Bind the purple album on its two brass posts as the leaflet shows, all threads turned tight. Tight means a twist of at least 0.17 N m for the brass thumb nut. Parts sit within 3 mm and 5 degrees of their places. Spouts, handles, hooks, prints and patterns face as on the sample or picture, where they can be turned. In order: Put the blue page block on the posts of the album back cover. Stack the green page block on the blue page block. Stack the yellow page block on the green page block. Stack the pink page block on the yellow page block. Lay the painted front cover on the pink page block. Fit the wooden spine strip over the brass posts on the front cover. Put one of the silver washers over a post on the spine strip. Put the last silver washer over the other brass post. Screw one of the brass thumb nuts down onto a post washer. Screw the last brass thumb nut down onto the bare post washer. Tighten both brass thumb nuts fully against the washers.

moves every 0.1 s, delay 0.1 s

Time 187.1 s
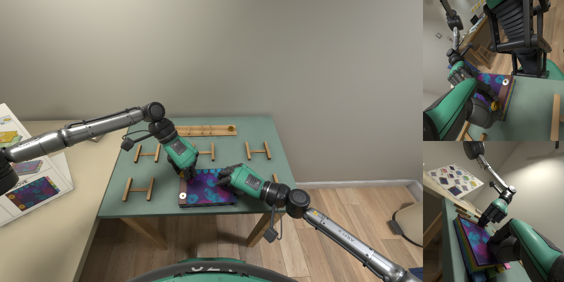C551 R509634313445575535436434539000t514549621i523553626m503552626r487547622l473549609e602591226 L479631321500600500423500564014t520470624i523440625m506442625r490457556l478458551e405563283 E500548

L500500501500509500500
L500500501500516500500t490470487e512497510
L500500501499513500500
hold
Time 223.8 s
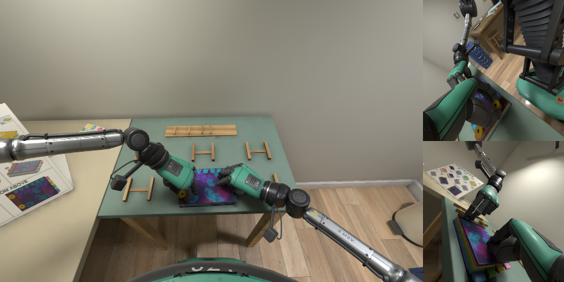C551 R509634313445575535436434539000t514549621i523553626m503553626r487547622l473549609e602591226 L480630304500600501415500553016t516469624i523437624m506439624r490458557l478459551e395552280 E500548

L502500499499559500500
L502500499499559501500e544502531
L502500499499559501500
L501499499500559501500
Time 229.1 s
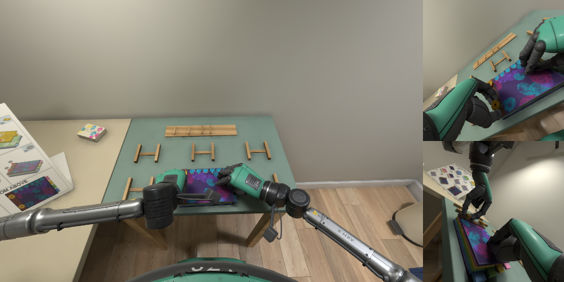C551 R509634314445575535436434539000t514549621i523553626m503553627r487547622l473549609e602591226 L479630304500600500477500403017t515469624i523436625m506438624r490460563l479461557e390571261 E500548

L501500503499559499500l500500498
L501501502499555499500r500500497l500500498
L501500502500549498500l500500498e494470513
L502500502500545498500e501467524
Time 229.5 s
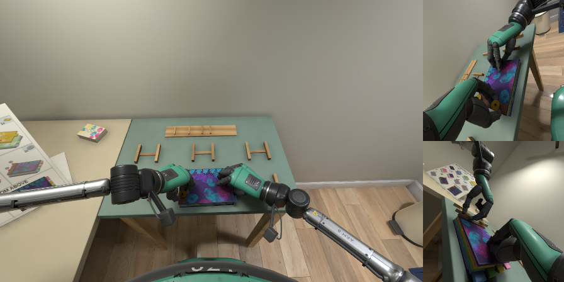C551 R509634313445575535436434539000t514549621i523553626m503553626r487547622l473549609e602591226 L479630304499600500416499446016t515469624i523436625m506438625r491460559l479461554e384557262 E500548

L502500502499542499500r500499498l500499498e507469529
L501500503499539500500
L501500502500540500500
L502500501500545500500r499499499l500499499
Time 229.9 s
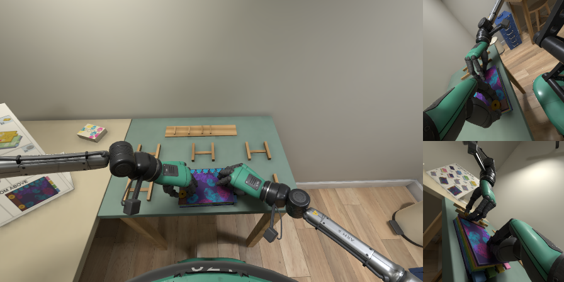C551 R509634313445575535436434539000t514549621i523553626m503553627r487547622l473549609e602591226 L479630304500600500400500493016t516469624i523436625m507438625r491459558l479460552e387549272 E500548

L502500501499550499500
L502500500498554500500e531508531
L502500500499557500500t499484495r500499499l500499499
L502500499499559500500e541504534
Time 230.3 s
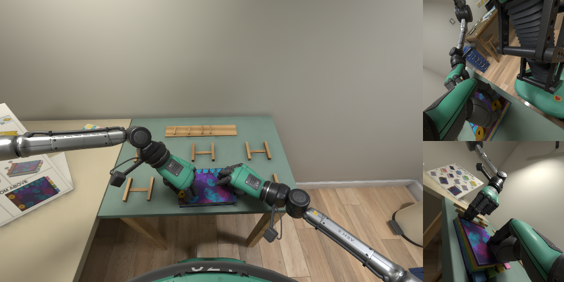C551 R509634313445575535436434539000t514549621i523553626m503553626r487547622l473549609e602591226 L479630304500600501420500560016t516468624i523436625m507438625r490458557l478459551e398551283 E500548

L502500499499559500500
L501500499499559501500
L501499499500559501500e542497523
L500499499500558501500e541490521
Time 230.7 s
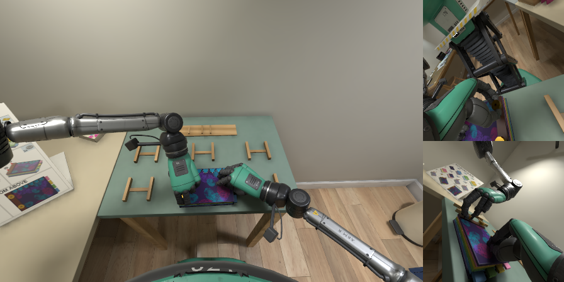C551 R509634313445575535436434539000t514549621i523553626m503553626r487547622l473549609e602591226 L480630303502600500489500599016t516469624i523436625m507438625r490457556l478458551e415552293 E500548

L500499499500558502500e539487518
L499499499500559502500
L499499499500556501500e527489510
L499499500500538501500
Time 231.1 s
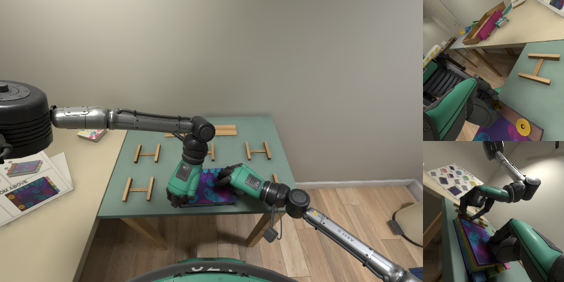C551 R508634313444575535436434539000t514549621i523553626m503553626r487547622l473549609e601591226 L479630303502600500572499570017t516469624i523436625m507438625r490457556l478458551e428547299 E500548

L499499500500517502500
hold
hold
L499498501t499491497i500503499m500504498
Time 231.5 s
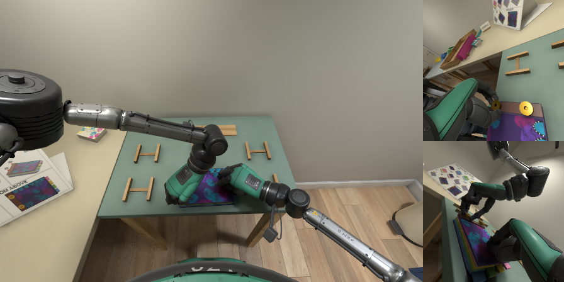C551 R508634313445575535436434539000t514549621i523553626m503553626r487547622l473549609e601591226 L479630303501600500581500558017t516469624i523436625m507438625r490457556l478458551e430546300 E500548

L499498501500496500500t500499500i500501500m500501500
L499498501500477500500t500501500i500499500m500499500
L500499501501456500500t500501500i500498500m500498500
L500500501500445500500t500501500i500497500m500498500e473510490
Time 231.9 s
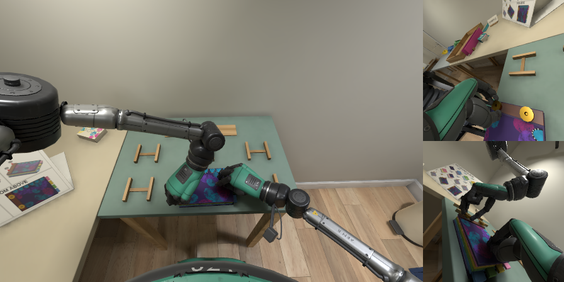C551 R509634313445575535436434539000t514549621i523553626m503553627r487547622l473549609e601591226 L480630303501600501552499586021t515471625i523434625m507437625r490457556l478458551e426548299 E500548

L500501501500442500500i500498500m500498500
L500501502500442500500t501501500i499500500e464504485
L500501502500442500500i500502500
L500500502500442499500t501500499
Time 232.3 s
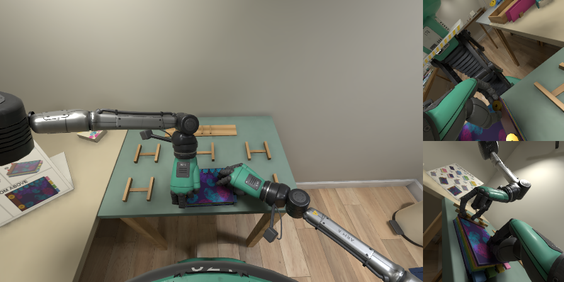C551 R509634313445575535436434539000t514549621i523553626m503553627r487547622l473549609e602591226 L480630303500600501483499599023t515473625i523434625m507435625r490457556l478458551e412550293 E500548

L500501502500442499500t500501500m500498500r500501502l500501502e457500472
L499501502500442499500r500500503l500502503
L499500502500442499500e461493468
L499501501500443499500r500500502l501500502
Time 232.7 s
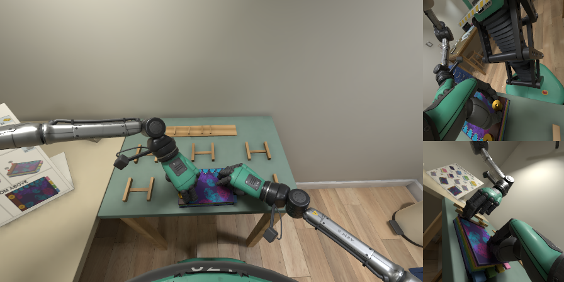C551 R509634313445575535436434539000t514549621i523553626m503553626r487547622l473549609e602591226 L480630304500600501417499555024t515474625i524435625m507434625r490458559l478460553e396550281 E500548

L499501501500446500500i500499500r500502503l500500503
L499501501500451499500r500502503e479489478
L500499501500457499500r500502503l500500502e484495481
L501499500500461499500r500500502l501500501e487510478
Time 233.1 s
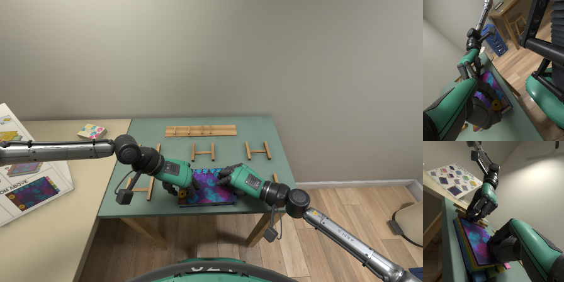C551 R509634313445575535436434539000t514549621i523553626m503553627r487547622l473549609e602591226 L479630304500600500401500489025t515474625i524434625m507433625r490460562l478460556e387546272 E500548

L501500500500461499500r500500502l501500501e489525473
L500501501500459500500r500500502l500500502e493533471
L499501501500456500500r500500502
L498500502500450501500r500500502
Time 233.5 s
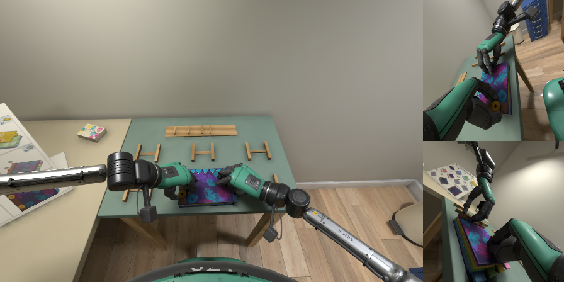C551 R509634313445575535436434539000t514549621i523553626m503553627r487547622l473549609e601591226 L479630304500600499423500437025t515474625i524434625m507433625r490460564l478460558e384557262 E500548

L499500502501444500500l501501501
L500500502501441500500l501501501
L500500501501441501500
L500500500500442501500
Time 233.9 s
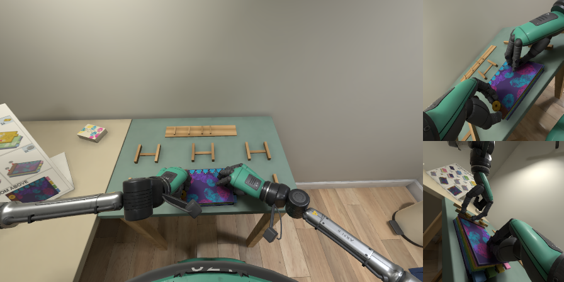C551 R509634313445575535436434539000t514549621i523553626m503553627r487547622l473549609e601591226 L479630304501600500491500400025t515474625i524434625m507433625r490460566l479461559e392573262 E500548

L500500499500447501500e545541512
L500500499500466501500
hold
hold
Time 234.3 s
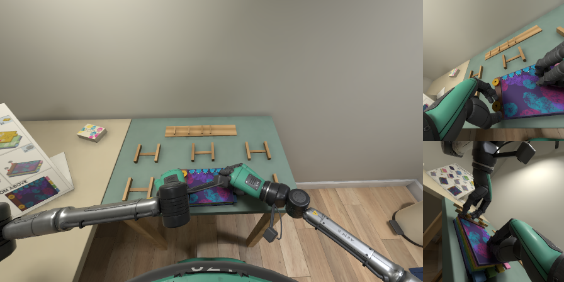C551 R508634313445575535436434539000t514549621i523553626m503553627r487547622l473549609e601591226 L478629304502600501540500408025t515474625i524434625m507433625r490460566l479461559e403583264 E500548

L500502501499500501500
L500501501
Lt500495499i500502500m500503500
L500501501t500494499i500504500m500504500
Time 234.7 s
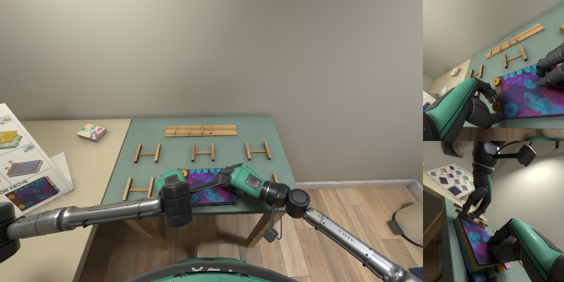C551 R509634313445575535436434539000t514549621i523553626m503553627r487547622l473549609e601591226 L478630304501600500540500408023t515473625i524435625m507435625r490460566l479461559e404583265 E500548

L501502500t500497499m500504500
Lt499500500i500504500m500505500
L500501501500505500500t500501500i500499500m500502500
L500502502499525500500t501491498i499503499m499503498r500500499
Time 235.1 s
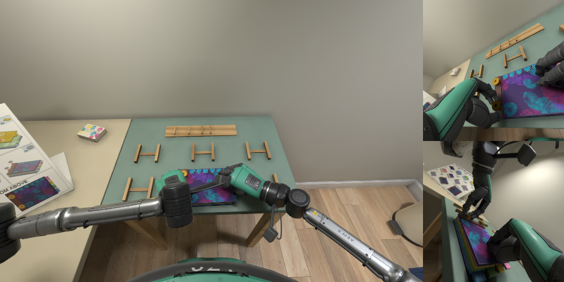C551 R509634313445575535436434539000t514549621i523553626m503553627r487547622l473549609e601591226 L479630304501600501538500408020t515472624i524437625m507438626r490460566l479461559e404583264 E500548

L500502502499545500500t502482495i499507498m499506497r500500497l500500498
L500501503500555500500t502477493i499511497m499510496
L500500503500557500500m500508497r500500497l501500497e462455490
L501500502499558499500i498511497m500508497r500500497
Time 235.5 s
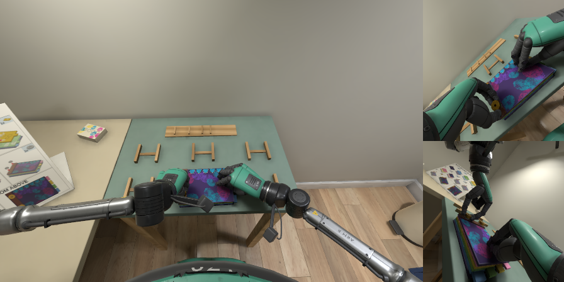C551 R509634314445575535436434539000t514549621i523553626m503553627r487547622l473549609e602591226 L479631304499600500460500408015t515469624i524438625m506440624r490460562l479461557e389569261 E500548

L501500502499557499500t501479493l501499498
L501500502499552499500r500500497l500500498
L502500502500548499500l500500498e497471516
L502500502500544499500i499511496r500500497l500500498e504468526
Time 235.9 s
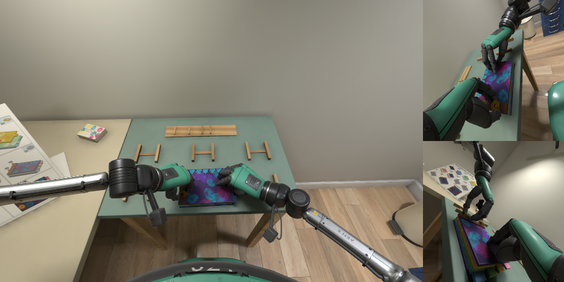C551 R509634313445575535436434539000t514549621i523553626m503553627r487547622l473549609e602591226 L479631304499600500409500458016t515470624i523438625m506440624r490460559l479460554e384556263 E500548

L501500502500541499500
L501500502499539499500t502478492r500499498l500499498
L501501502499542500500
L502500501499547500500e520502526
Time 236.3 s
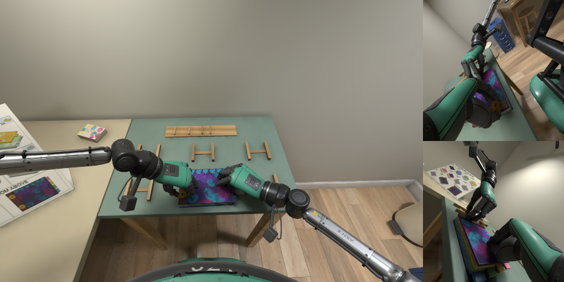C551 R509634314445575535436434539000t514549621i523553626m503553627r487547622l473549609e601591226 L479631304500600501401500514015t515469624i524438625m506440624r491459557l479459552e388550272 E500548

L502500500499552500500r499499499l500499499
L502500500499556500500
L502500499499558500500
L502500499499558500500t501479493r500498499e542504532
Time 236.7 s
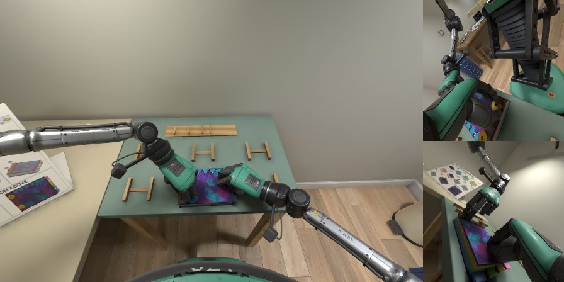C551 R509634313445575535436434539000t514549621i523553626m503553626r487547622l473549609e602591226 L480630304501600501432500573015t516469624i524438625m506440624r490459556l478459551e400552284 E500548

L502499499499558501500
L501499499500558501500
L501499499500558501500e541497522
L500499499500558501500
